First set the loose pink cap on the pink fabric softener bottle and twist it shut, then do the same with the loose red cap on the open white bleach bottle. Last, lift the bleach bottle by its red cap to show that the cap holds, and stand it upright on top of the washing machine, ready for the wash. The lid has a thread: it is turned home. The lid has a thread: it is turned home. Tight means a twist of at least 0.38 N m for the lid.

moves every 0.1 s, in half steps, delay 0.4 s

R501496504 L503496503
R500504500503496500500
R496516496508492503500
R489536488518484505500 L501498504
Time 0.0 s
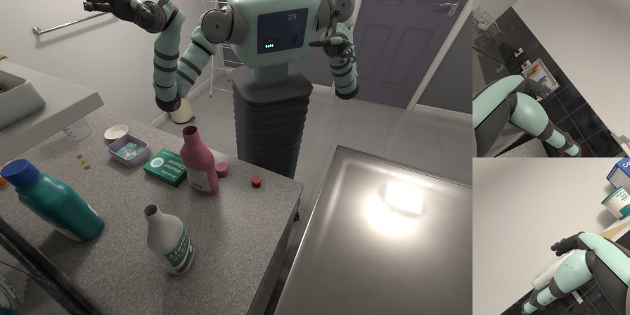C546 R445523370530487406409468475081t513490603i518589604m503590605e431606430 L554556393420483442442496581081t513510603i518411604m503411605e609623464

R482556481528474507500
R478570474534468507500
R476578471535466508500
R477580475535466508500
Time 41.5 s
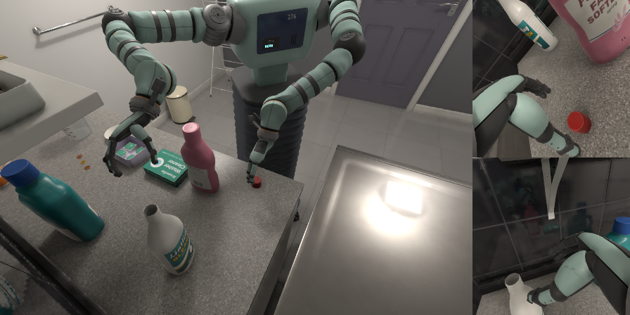C546 R443583326531563428408500460062t512502604i518577605m504577605e413545429 L509641370500600500547500588081t513510603i517411604m504410605e581568423

hold
hold
hold
hold
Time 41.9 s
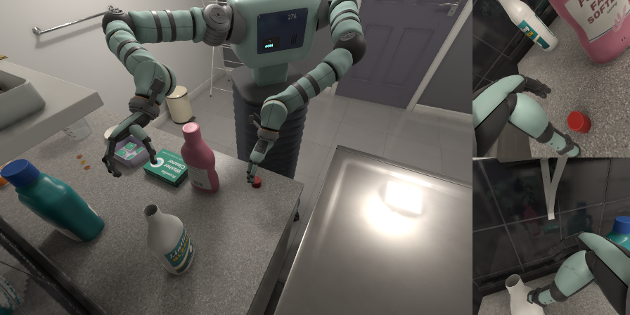C546 R443583326531562428408500461062t512502604i518577605m504577605e413545429 L509641370500600500547500588081t513510603i517411604m504410605e581568423

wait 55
R507504496t500503500i500498500m500498500 L501508504t500493501i500505501m500503500
R512512486t500505500m500499500 L498522504t500487501i500513501m500508500e493532507
R518524472t501515500i500491500m500495500 L498536504t500485501i500516501m500512500e492554512
R521532461t500502500i500499500m500499500 L498548504t500493500i501507500m500512500e491564519
R524536456t501512500i500492500m500495500 L500546503t500497500i501502500m500502500e485552519
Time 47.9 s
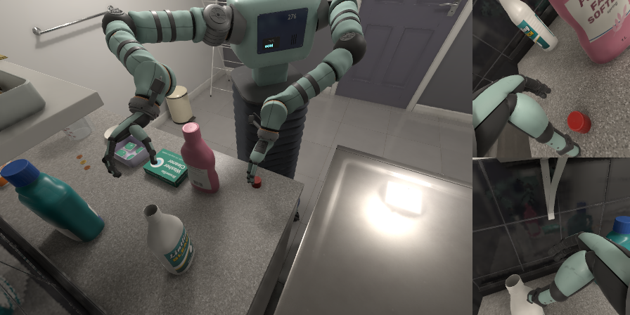C546 R443583325531562428408500461062t512502604i518577605m504577605e413545429 L509641370500600500547500588081t513510603i517411604m504410605e581568423

R524538456t500495500i500502500m500499500 L500538506t500490500i500507500m500502500
R520530462 L501524504t500498500i500503500m500502500
R515524472 L501514504t500494500i500505500
R511514482i500501500 L501504504t500503500i500498500m500504500
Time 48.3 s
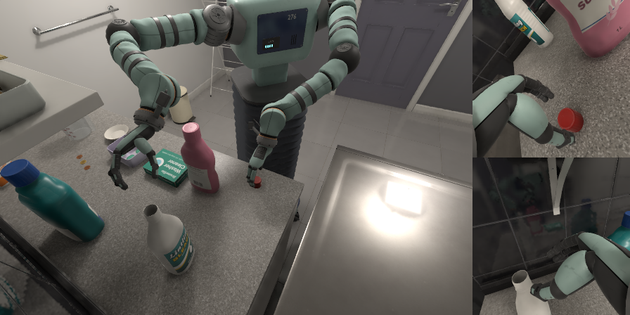C546 R446588319531562428408500460048t513511604i518571605m504574605e416551423 L508649370500600500547500589061t513497604i517425605m504422605e580578425

R507506490 Lt500502500
hold
hold
hold
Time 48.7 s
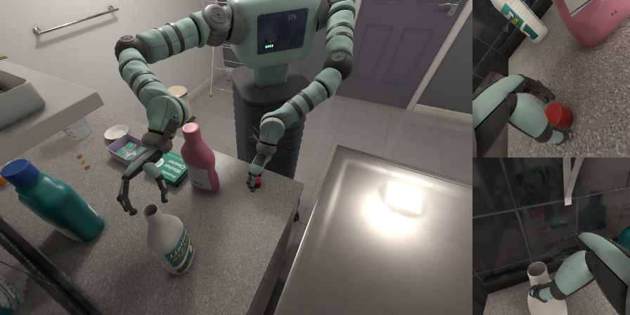C546 R450597310531562428408500460052t513508605i518572605m504572605e422559415 L508656370500600500547500589053t513492604i518429605m504424605e577583428

Rt500505500i500496500m500495500 Lt500495500i500506500m500505500
hold
R503496503t500505500i500496500m500495500 Lt500495500i500506500m500505500
Rt500505500i500495500m500495500 Lt500496500i500505500m500505500
Ri500495500m500495500 Lt500496500i500505500m500505500
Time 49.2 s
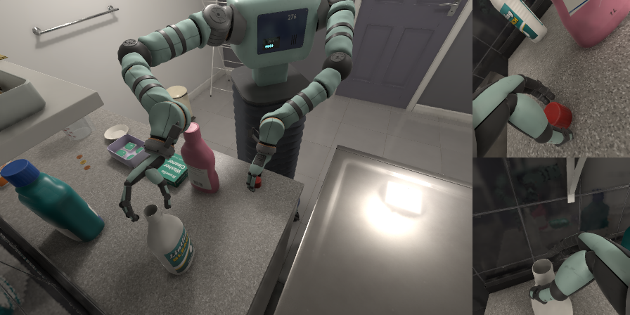C546 R451598308531562428408500460053t513507604i518572605m504572605e423561413 L508657371500600500547500589054t513493604i518427605m504427605e577583428

Rt500504500i500495500m500495500 Lt500496500i500505500m500505500
Rt500504500i500494500m500495500 Lt500496500i500504500m500505500
Rt500504500i500494500m500495500 Lt500496500i500504500m500505500
Rt500504500i500494500m500495500 Lt500496500i500504500m500505500
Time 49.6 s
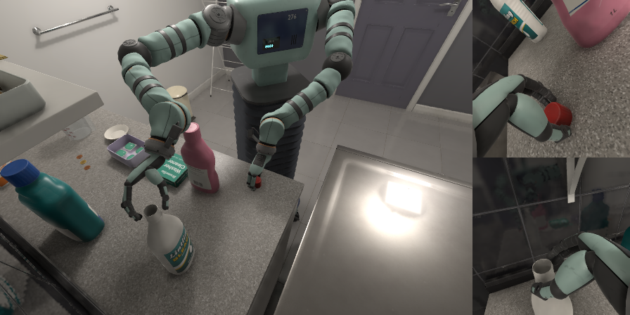C546 R451598308531562428408500461041t513513604i518566606m504566605e423561413 L508657371500600500547500589041t513488604i518435605m504434605e577583428

Rt500504500i500494500m500495500 Lt500501500i500504500m500502500
Rt500504500i500499500m500495500 Lt500496500i500501500
Rt499500500m500495500 Lt501487498i500505499m500503499
Rt500503499i500495499m500499499 Lt501479495i500510497m500505498
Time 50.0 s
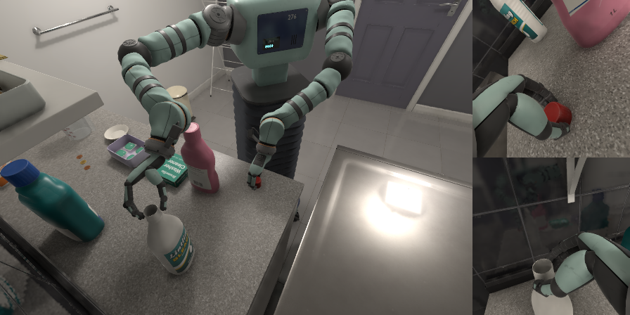C546 R451598308531562428408500461030t513517604i518560606m504559605e423561413 L508657371500600500547500588032t513484605i518440605m504439605e577583428

Rt500511497i499490497m500497498 Lt501479495i499511497m500507498
Rt501516496i499489497m500496498 Lt501479494i499514496m500509497
hold
hold
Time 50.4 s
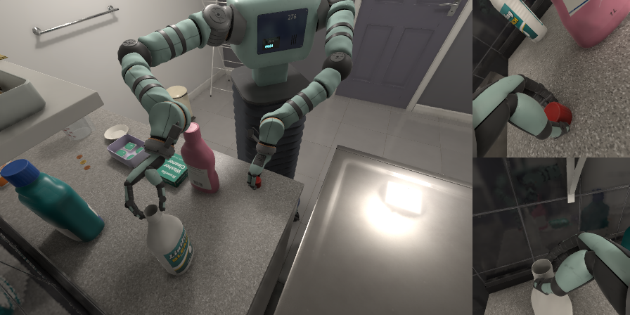C546 R451598308531562428408500461026t513518605i518558606m504555606e423561413 L508656371500600500547500588030t513483605i518441605m504440606e577583428

Rt501515496i500489497
hold
Rt502516496m500495498
hold
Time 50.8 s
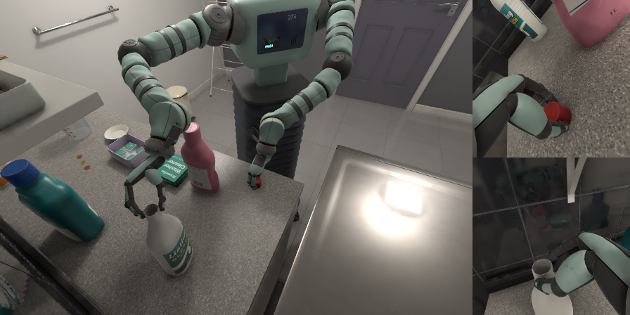C546 R451598308531562428408500461023t513520604i517556605m504555605e423561413 L508657371500600500547500589028t513482604i518442605m503440605e577583428

Ri499488497
Rt502517496
R503496503
Rt502518495
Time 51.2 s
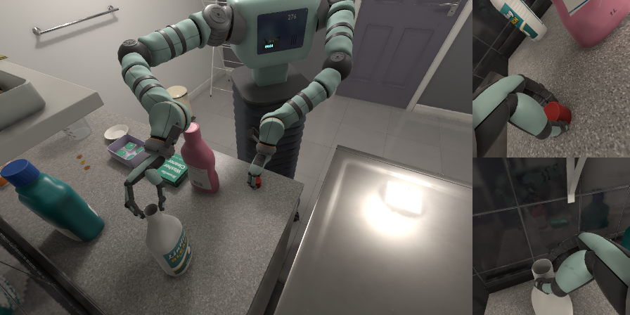C546 R451598308531562428408500461023t513520604i518556605m504555605e423561413 L508657371500600500547500589028t513482604i518442605m503440605e577583428

Ri500487496
Rt502518495m500494498
hold
Rt502519494i499486495 L503494503
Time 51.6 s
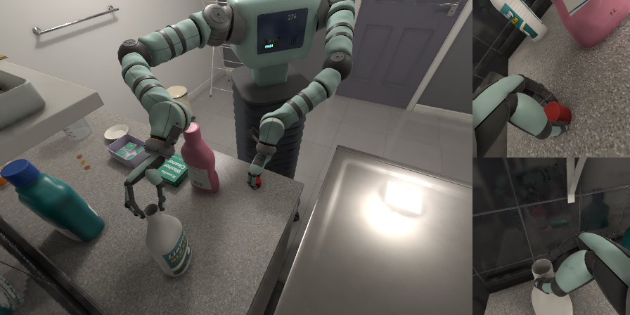C546 R451598308531562428408500461023t513520604i518556606m504555605e423561413 L508657371500600500547500589028t513482604i518442605m503440605e577583428

R503496503 L503482503
Rt502520494 L503468503
R503492503 L507448504
R505486506500498500500 L515430505
